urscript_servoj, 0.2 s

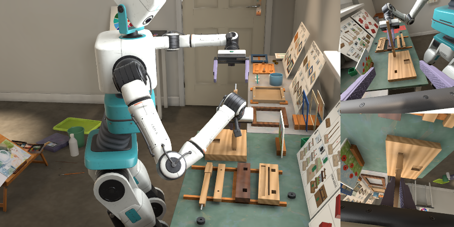R joints 19 31 -16 116 -108 83 144, 442 -86 132, 20 72 -66, -96 27 0, 13. L joints 76 50 -74 65 140 -92 90, 495 195 236, -23 -83 -50, -96 27 0, 128. Torso joints 345. Base. Camera 62 -1485 796, 8 92 -38, 99 -11 -4
servoj([0.3334, 0.5386, -0.2785, 2.0263, -1.8877, 1.4524, 2.5059]) # right
rq_move(229) # right
servoj([1.3309, 0.8679, -1.2929, 1.1395, 2.4398, -1.6028, 1.5731]) # left
rq_move(0) # left
set_torso([0.345])
set_base([0.000, 0.000, 0.0000])

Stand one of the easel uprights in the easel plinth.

servoj([0.3192, 0.5376, -0.2822, 2.0166, -1.8934, 1.4379, 2.4891]) # right
rq_move(255) # right
set_base([0.000, 0.000, -0.0001])
